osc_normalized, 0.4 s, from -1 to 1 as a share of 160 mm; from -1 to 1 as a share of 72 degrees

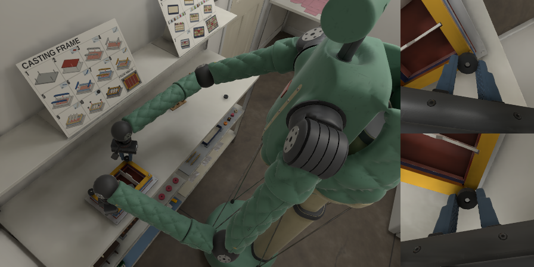R 736 116 899, 0 -1 -100, 97 25 -1, 27. L 669 369 900, 0 -1 -100, -50 86 -1, 27. Base. Camera 307 741 2027, 10 -62 -78, -95 -29 12

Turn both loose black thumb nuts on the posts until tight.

[0.000, 0.000, 0.000, -0.003, -0.003, -0.671, 0.57, -0.002, 0.002, 0.000, -0.004, -0.004, -0.669, 0.57, 0.000, 0.000, 0.000]
